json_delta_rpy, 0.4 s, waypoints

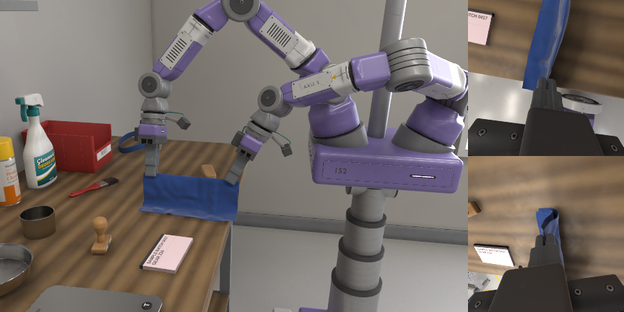R 226 -614 997, 29 0 -96, -96 1 -29, 2. L 228 -400 997, 16 -45 -88, -98 1 -18, 2. Camera 1186 -284 1404, -93 -11 -34, -13 99 3

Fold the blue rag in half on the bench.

{"right": {"position": {"x": -42.8, "y": 4.4, "z": -39.2}, "rotation": {"roll": -0.5, "pitch": -12.5, "yaw": -0.1}, "grip": 0.04}, "left": {"position": {"x": -41.6, "y": 4.7, "z": -38.7}, "rotation": {"roll": 0.3, "pitch": -7.9, "yaw": -0.1}, "grip": 0.05}}
